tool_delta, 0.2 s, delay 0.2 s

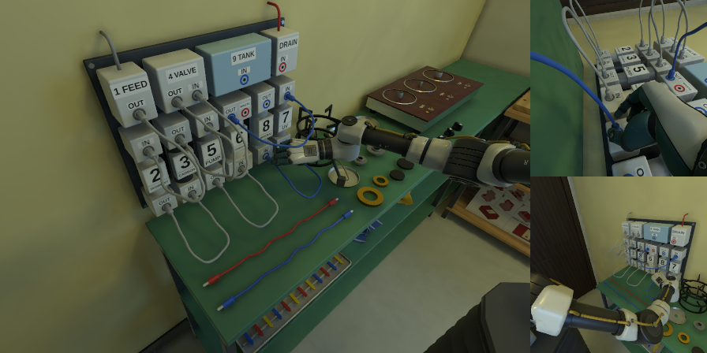R 43 585 714, -74 56 37, -66 -50 -56, 9, tips 15 30 124, 15 64 125, 6 43 73, -10 40 65, -22 40 59. Base. Camera 1481, 1 67 74, 100 -1 0

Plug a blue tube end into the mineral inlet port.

R501501502500500500491t500506500i501492500m500501501r500500501l501500501 B500500500
